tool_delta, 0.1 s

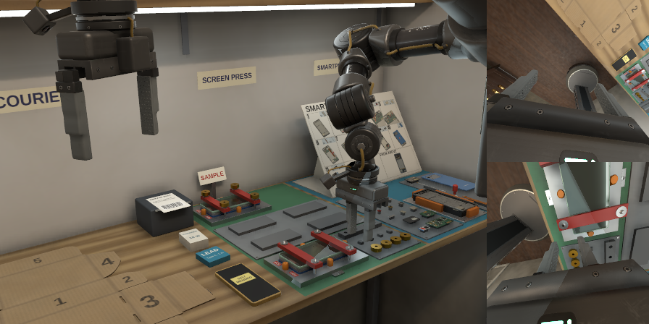R 245 470 990, 0 100 0, -56 0 83, 37. L -151 133 559, 0 100 0, 44 0 90, 110. Base. Camera 1391, -1 29 96, 100 3 0

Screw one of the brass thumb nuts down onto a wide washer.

R458500509500500500500 L500501499500500500500 B500500500
